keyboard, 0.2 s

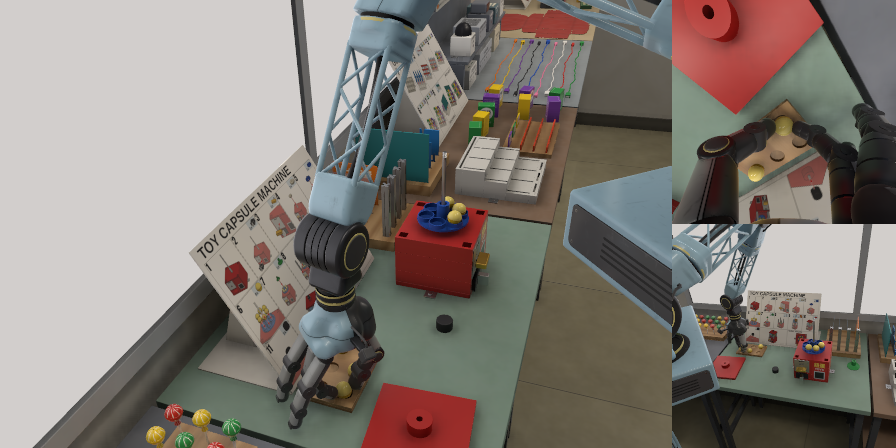R -39 749 724, 0 100 0, -91 0 -42, 20, tips 0 -23 175, 30 96 176, 0 20 177, -30 95 176. Camera 785, -3 52 85, 100 7 0

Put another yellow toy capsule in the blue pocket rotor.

> r24 w5 q1 x15
